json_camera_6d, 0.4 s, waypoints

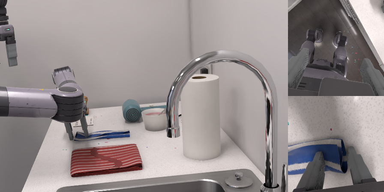R -226 132 1445, 20 95 25, -98 21 -1, 42. L -474 -116 1414, 7 97 23, 77 10 -63, 94. Camera 465, -7 -97 -23
{"right": {"position": [-0.226, 0.132, 1.445], "rotation": [0.064, 0.241, -0.968, -0.977, 0.213, -0.011], "gripper": 0.042}, "left": {"position": [-0.474, -0.116, 1.414], "rotation": [0.635, -0.220, 0.740, 0.769, 0.097, -0.632], "gripper": 0.094}}

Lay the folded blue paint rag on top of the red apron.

{"right": {"position": [-0.226, 0.136, 1.446], "rotation": [0.064, 0.241, -0.968, -0.977, 0.212, -0.012], "gripper": 0.001}, "left": {"position": [-0.473, -0.116, 1.414], "rotation": [0.635, -0.220, 0.740, 0.769, 0.097, -0.632], "gripper": 0.094}}
